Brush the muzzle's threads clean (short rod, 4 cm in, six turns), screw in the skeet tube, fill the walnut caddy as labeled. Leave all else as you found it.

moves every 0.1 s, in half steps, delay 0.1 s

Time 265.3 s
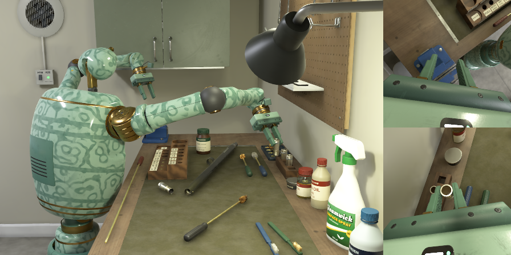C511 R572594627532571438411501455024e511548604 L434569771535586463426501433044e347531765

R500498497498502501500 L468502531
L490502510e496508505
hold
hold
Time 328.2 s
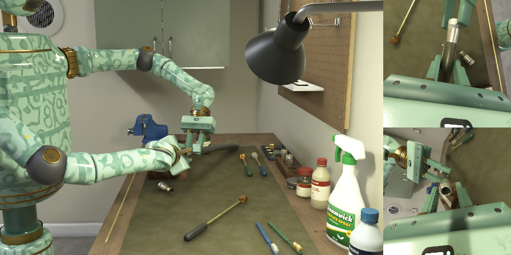C511 R489586571531521593543584466038e412568477 L493593583480583448407500537028e450515649

R494498502485490456500
R497500500470480420500
R497500500465476402500
R498498501464476397500
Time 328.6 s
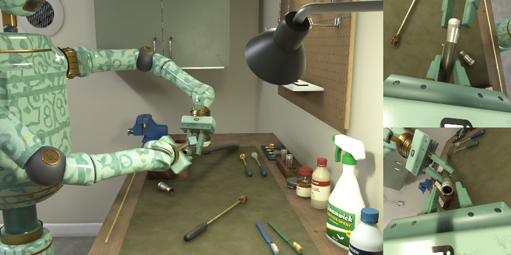C511 R488586571531521593581546463038e412569478 L493593583480583448407500537028e450515649

R498498501464476397500
R497498500464476397500
R497500500464476397500
R500498500462476399500
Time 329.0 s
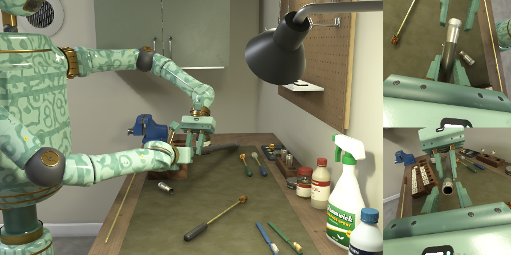C511 R488586571531521593594477474038e411569478 L493593583480583448407500537028e450515649

R500498500461476397500
R497498500464474397500
R497500500465474399500
R498500501464476397500
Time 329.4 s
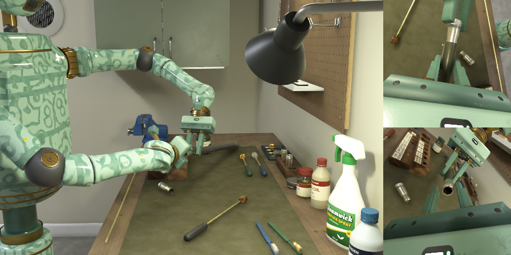C511 R488586571530521593542410507038e411570479 L493593583480583448407500537028e450515649

R498498501464476397500
R497498500464476397500
R499498498464476397500
R499500498464476397500
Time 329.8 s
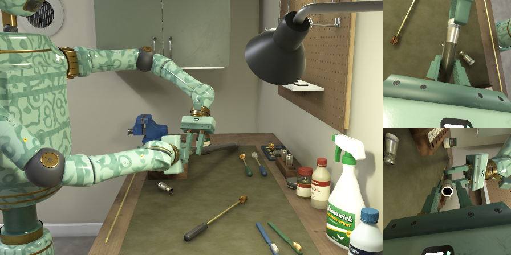C511 R488586571531521593465412532038e411570479 L493593583480583448407500537028e450515649

R498498501465476399500
R498498501464476397500
R498500501463476396500
R497500500463476396500
